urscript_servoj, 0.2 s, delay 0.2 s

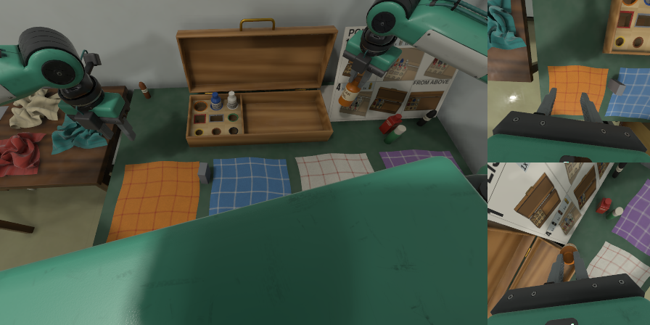R joints 60 75 -56 119 71 -101 101, 497 -454 997, 13 -23 -96, -88 -47 0, 20. L joints 92 50 -93 120 90 -88 50, 492 203 981, 0 1 -100, -34 -94 -1, 48. Torso joints 638. Base. Head -15 62. Camera 116 -18 1410, 45 -12 -88, -26 -97 0
servoj([1.0516, 1.3100, -0.9749, 2.0776, 1.2329, -1.7641, 1.7553]) # right
rq_move(209) # right
servoj([1.6037, 0.8685, -1.6317, 2.0919, 1.5651, -1.5356, 0.8752]) # left
rq_move(143) # left
set_torso([0.638])
set_base([0.000, 0.000, 0.0000])
set_head([-0.2629, 1.0827])

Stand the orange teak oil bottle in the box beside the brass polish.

servoj([1.1289, 1.1133, -1.0292, 2.0677, 1.1946, -1.8141, 1.6764]) # right
rq_move(255) # right
servoj([1.6053, 0.8692, -1.6305, 2.0927, 1.5673, -1.5367, 0.8753]) # left
set_torso([0.637])
